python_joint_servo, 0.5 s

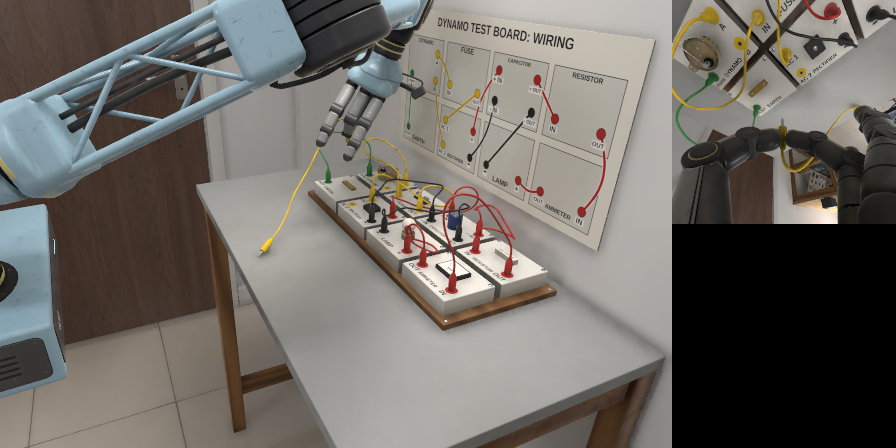R joints 22 65 77 74 139 -87 5, 754 252 183, -29 22 -93, -73 -68 7, 4, tips 0 -16 158, 30 95 176, 0 11 161, -30 95 176. Torso joints 480. Camera 241 -652 503, 42 79 -46, 89 -46 0
arm.servo_j([0.379, 1.137, 1.344, 1.300, 2.419, -1.516, 0.093])
arm.gripper.move(0.004)
arm.move_thumb(0.000, -0.016, 0.158)
arm.move_index(0.030, 0.095, 0.176)
arm.move_middle(0.000, 0.011, 0.161)
arm.move_ring(-0.030, 0.095, 0.176)
torso.move(0.480)

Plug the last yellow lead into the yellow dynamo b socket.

arm.servo_j([0.451, 1.066, 1.265, 1.387, 2.454, -1.207, 0.601])
arm.gripper.move(0.000)
arm.move_thumb(0.000, -0.006, 0.152)
arm.move_index(0.030, 0.094, 0.177)
arm.move_middle(0.000, -0.006, 0.151)
arm.move_ring(-0.030, 0.094, 0.176)
